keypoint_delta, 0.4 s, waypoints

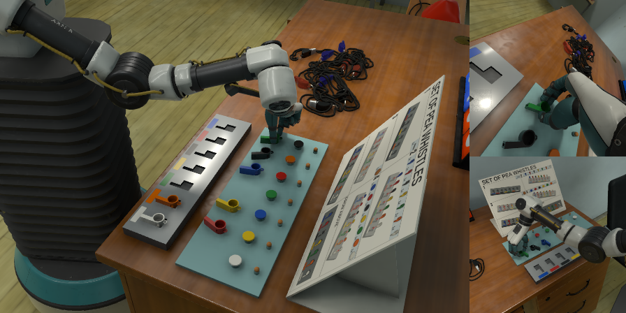R 101 671 843, 0 100 0, 29 0 96, 18, tips 15 30 125, 25 62 126, 7 63 126, -10 40 66, -21 39 59. Camera 701, 0 66 75, 100 0 0

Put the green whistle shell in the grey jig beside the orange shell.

R500497499504500515495500486t501509498i498496499m500496498r500500496l501501496
